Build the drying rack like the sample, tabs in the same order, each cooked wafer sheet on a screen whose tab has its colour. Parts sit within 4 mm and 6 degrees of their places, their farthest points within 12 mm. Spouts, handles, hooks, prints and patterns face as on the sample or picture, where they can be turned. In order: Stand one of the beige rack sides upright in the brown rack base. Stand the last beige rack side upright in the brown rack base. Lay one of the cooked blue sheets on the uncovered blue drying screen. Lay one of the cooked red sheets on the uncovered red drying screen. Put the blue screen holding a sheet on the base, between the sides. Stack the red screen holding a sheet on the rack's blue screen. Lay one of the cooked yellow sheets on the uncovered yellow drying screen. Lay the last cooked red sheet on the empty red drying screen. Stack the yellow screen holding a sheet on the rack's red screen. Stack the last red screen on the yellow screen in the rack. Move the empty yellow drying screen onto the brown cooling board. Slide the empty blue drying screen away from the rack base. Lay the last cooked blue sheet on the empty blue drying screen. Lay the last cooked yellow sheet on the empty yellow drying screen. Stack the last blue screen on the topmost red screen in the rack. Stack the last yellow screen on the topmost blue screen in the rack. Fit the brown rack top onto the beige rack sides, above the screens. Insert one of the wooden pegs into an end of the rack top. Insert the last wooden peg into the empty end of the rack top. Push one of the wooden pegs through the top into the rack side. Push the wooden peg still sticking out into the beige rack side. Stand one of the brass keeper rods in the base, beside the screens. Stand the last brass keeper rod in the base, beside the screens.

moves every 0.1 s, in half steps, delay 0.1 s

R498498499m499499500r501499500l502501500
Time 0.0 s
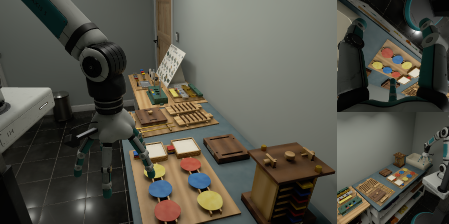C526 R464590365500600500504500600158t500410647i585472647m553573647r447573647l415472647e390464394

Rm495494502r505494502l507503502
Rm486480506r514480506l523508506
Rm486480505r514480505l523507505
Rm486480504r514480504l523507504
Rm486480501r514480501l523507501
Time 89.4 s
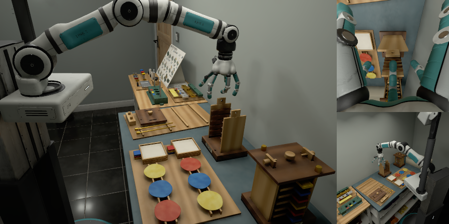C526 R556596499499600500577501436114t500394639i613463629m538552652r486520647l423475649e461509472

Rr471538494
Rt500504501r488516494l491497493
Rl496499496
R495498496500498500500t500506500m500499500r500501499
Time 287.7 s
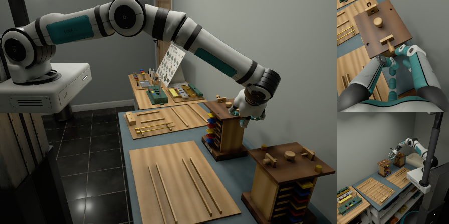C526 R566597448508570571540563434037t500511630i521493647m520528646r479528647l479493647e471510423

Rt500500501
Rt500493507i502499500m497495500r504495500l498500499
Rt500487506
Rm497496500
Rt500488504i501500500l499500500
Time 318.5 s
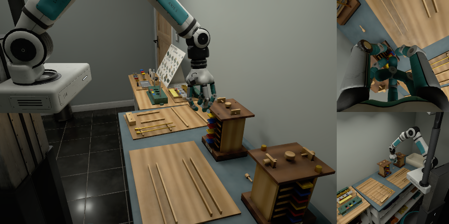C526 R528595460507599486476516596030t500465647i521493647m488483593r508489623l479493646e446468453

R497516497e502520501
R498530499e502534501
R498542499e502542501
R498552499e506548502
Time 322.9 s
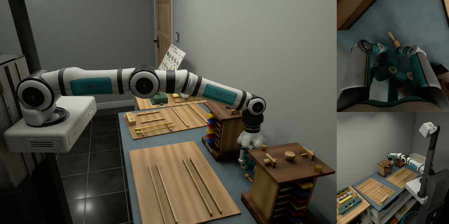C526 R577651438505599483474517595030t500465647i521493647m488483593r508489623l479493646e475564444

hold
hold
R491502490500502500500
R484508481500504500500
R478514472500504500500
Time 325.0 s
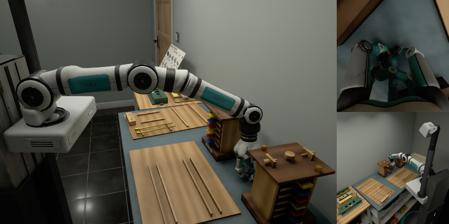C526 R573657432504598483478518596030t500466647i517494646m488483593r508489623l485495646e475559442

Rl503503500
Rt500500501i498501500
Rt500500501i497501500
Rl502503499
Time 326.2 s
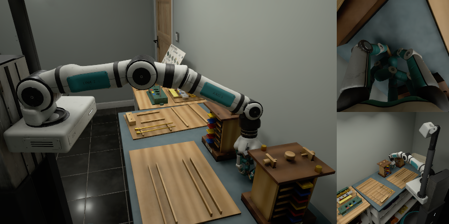C526 R573653432504598483478517596030t500466647i515496648m488483593r508489623l485492647e474555442

Rt500491500i492502496l506504497
R496498499t500485503l507506495
Rt500485502l507504495
Rt500486501l507501496
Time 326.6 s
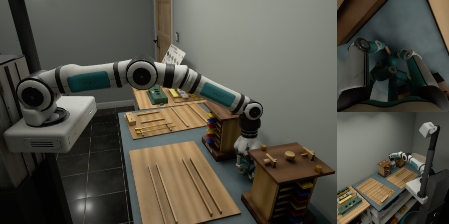C526 R573653432504598483478517596037t500455649i514497647m488483593r508489623l487496646e474555442

Rt500489500l506498498
Rt500489499
Rt500489499
hold
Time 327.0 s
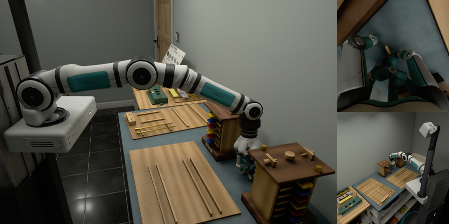C526 R573653432504598483478517596046t500442649i514497647m488483593r508489623l487495646e474555442

hold
hold
R496494499
R496482499e502490501
R499466497e502476501
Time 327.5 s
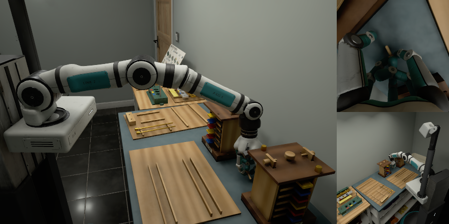C526 R573653432504598483478517596051t500434648i514497647m488483593r508489623l486494647e474554442

R499452497e502462501
R496446499e500456500
R496442499e500454500
R496446499e500458500
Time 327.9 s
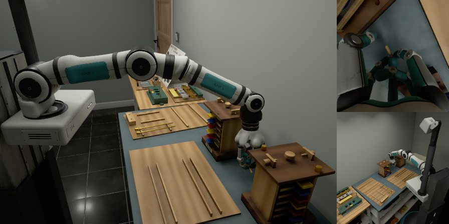C526 R573644432504598483478517596051t500434648i514497647m488483593r508489623l486494647e474546442

R496456499e500466500
R496472499e503478499
Re504492500
hold
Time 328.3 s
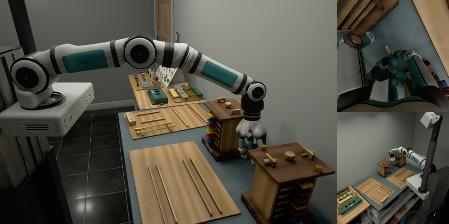C526 R573635432504598483478517596051t500434648i514497647m488483593r508489623l486494647e474537442

hold
hold
hold
R498484499503514499500t500496499
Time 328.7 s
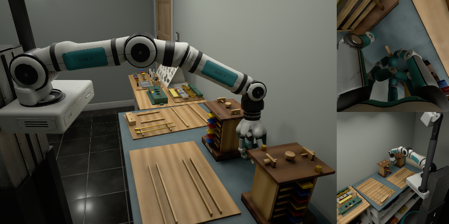C526 R573635432504598483478517596051t500434648i514497647m488483593r508489623l486494647e474536442

R497468501508532497500
R496450505511554494500
R493438508513570494500
R493428512517578496500
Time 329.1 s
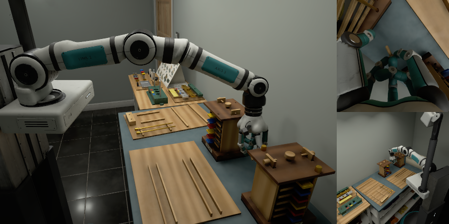C526 R573629433503599487500513599053t500431647i514497647m488483593r508489623l486494647e474533441

R492424514518582498500
R491422513517582500500
R490424515516582502500
R489428517518584505500
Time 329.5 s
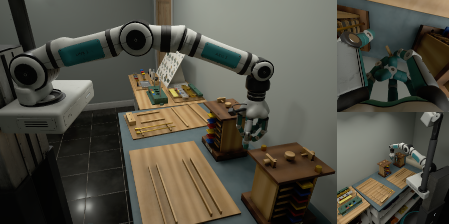C526 R571614437501600498557502582053t500430647i514497647m488483593r508489623l487494647e472525439

R489438517519584505500
R489450517519584507500
R489462517517582511500
R491476518518582515500
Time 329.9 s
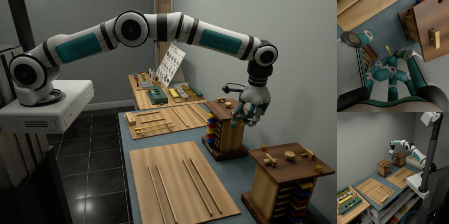C526 R570600441499599511594497533053t500430647i514497647m488483593r508489623l487494647e469519438

R491488518520582516500
R491500518519582518500
R494506517518580520500
R496508516517580524500
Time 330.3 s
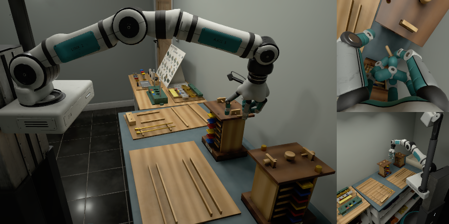C526 R568598446498597525596508473053t500430647i514497647m488483593r508489623l487494647e469517436

R494508515518580526500
R494508515518576526500
R497508514514568525500
R495516518510548519500
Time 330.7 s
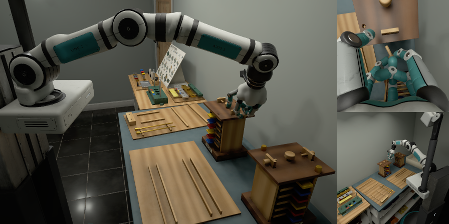C526 R568600449499593536568527431053t500430647i514497647m488483593r508489623l487494647e469518434

R493524519506528511500
R493518512505512504500
hold
hold
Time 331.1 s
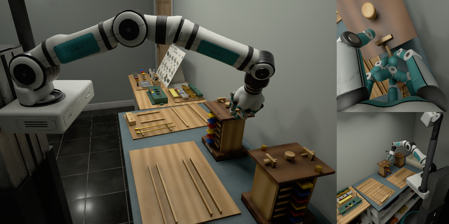C526 R567604454500590543539539417053t500430647i514497647m488483593r508489623l487494647e469519434

hold
R496498505
R496500511
R496500511
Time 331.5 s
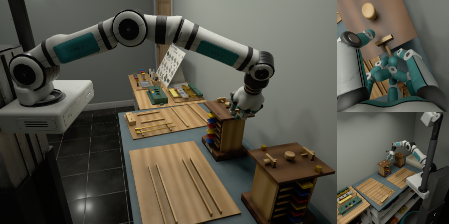C526 R567604454500590543539540417053t500430647i514497647m488483593r508489623l487494647e469519434

R495498509
hold
hold
hold
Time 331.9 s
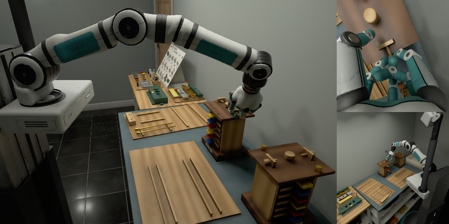C526 R567604456500590543539539417053t500430647i514497647m488483593r508489623l486494647e469518435

R496498505
R495498509
R493498512
R494496510
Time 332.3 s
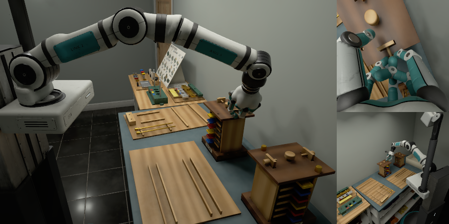C526 R566604457500590543539539417053t500430647i514498647m488483593r508489623l486495647e469517436

R495498509
hold
Rl506498498
hold
R497500501
R499500497
R501500492
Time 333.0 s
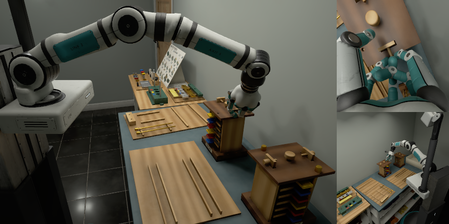C526 R566604458500590543539539417053t500430647i514499647m488483593r508489623l487496646e468516436

R501500485
R502500484
hold
hold
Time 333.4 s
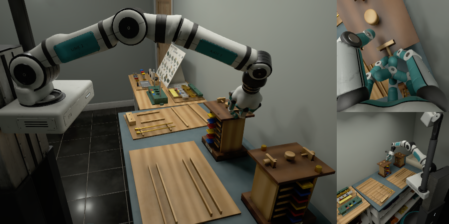C526 R567604457500590543539539417053t500430647i514497647m488483593r508489623l487493647e469518435

R497496497
hold
Ri506498500l494498500
hold
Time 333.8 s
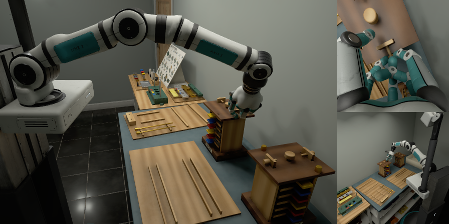C526 R567604456500590543539539417053t500430647i513497647m488483593r508489623l487492647e469518435

hold
Ri506498500l494499500
Ri503498500l497501500
Rl498502500
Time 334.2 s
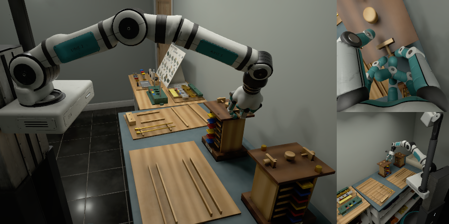C526 R567604456500590543539539417053t500430647i519495647m488483593r508489623l481491647e469518435

hold
hold
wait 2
R497480490
R496462481
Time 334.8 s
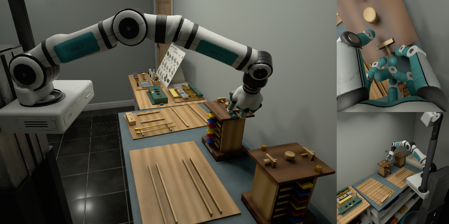C526 R567604456500590543539540417053t500430647i521493647m488483593r508489623l479493647e469518435

R496454477
R497458480
R497474486
hold
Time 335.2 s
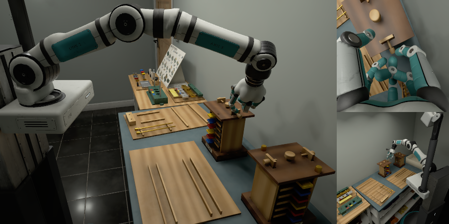C526 R567595452500590543539539417054t500430647i521493647m488483593r508489623l479493647e468515434

R496498499
hold
Rm501501507r497504506
Rm502503511r494508510
Rm502504511
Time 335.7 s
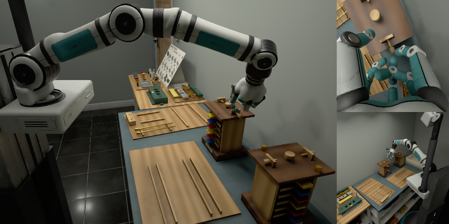C526 R567595452500590543539539417053t500430647i521493647m488483594r508490624l479493647e468515433

Rm503504511r495507507
Rm503505511r495507506
Rm504505510r495507505
Rm504505510r495507504
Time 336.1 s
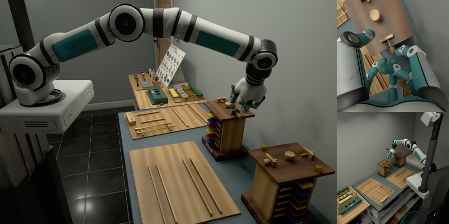C526 R567595452500590543539539417042t500430647i521493647m491487608r501499634l479493647e468515433

Rm504506510r495507504
Rm505506510r495507504
Rm505507510r495507504
Rm505507509r495507503
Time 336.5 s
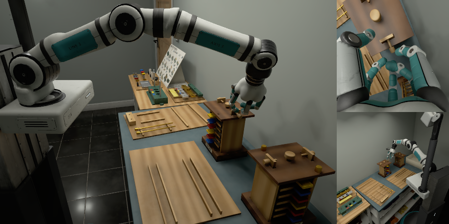C526 R567595452500590543539539417041t500430647i521493647m496495622r494508640l479493647e468515433

Rm505508509r495507503
Rm506508508r495507502
Rm506508508r495507503
Rm506509507r495507502
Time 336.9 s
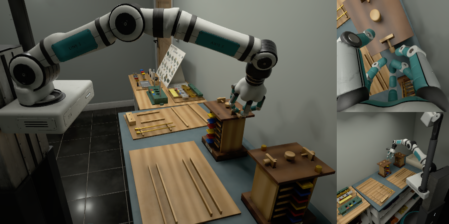C526 R567595452500590543539539417047t500430647i521493647m503504632r489516643l479493647e468515433

Rm507509507r494508502
Rm507509507r495507502
Rm507510506r494508502
Rm507510505r494508501
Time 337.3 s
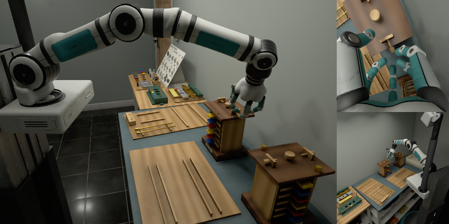C526 R567595452500590543539539417062t500430647i521493647m511514641r482524646l479493647e468515433

Rm506509504
Rm506508503
Rm506508502
Rt500515500i502499500m500499501r504495501l498500500
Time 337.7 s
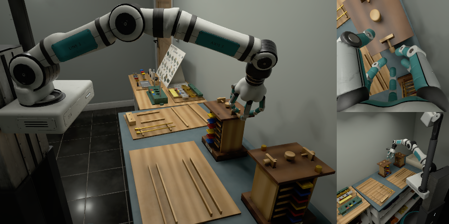C526 R567595452500590543539539417076t500430647i521493647m518525646r477531646l479493647e468515433

Rt500519500r504495501
Rm497496500r504494500
Rr504495499
hold
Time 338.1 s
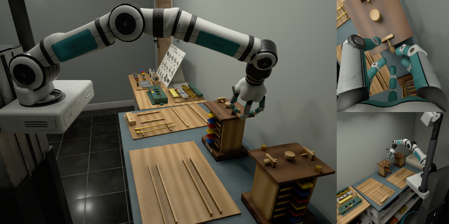C526 R567595452500590543539539417059t500448647i523493647m517523647r481526647l477493647e468515433

hold
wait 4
R496494499
R496482499e502488501
R498464499e502472501
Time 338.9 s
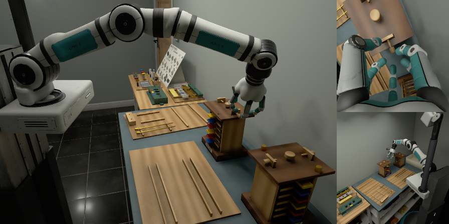C526 R567595452500590543539539417056t500449647i523493647m517523646r483523646l477492647e467515433

R499448497e502460501
R496444499e502458501
R496446499e502458501
R496450499e502460501
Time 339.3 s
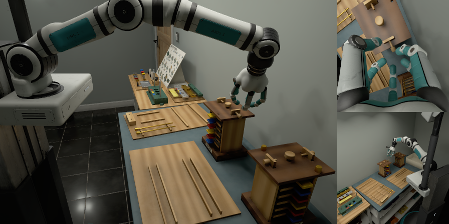C526 R567587452500590543539539417056t500449647i523493647m517523646r483523646l477493647e467506433

R497458497e502464501
R497470497e504468500
hold
R498496499
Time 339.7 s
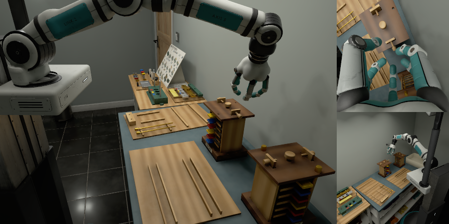C526 R567577452500590543539539417056t500449647i523493647m517523646r483523646l477493647e467497433

hold
hold
hold
R496502500496486494500
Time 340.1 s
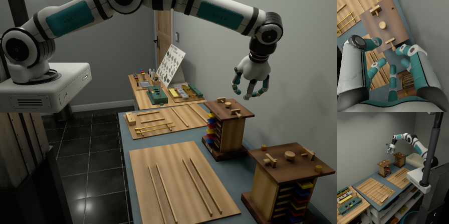C526 R567576452500590543539539417056t500449647i523493647m517523646r483523646l477493647e468496433

R494508504492470486500
R493514508490452481500
R492518510487438478500
R493520512486428475500
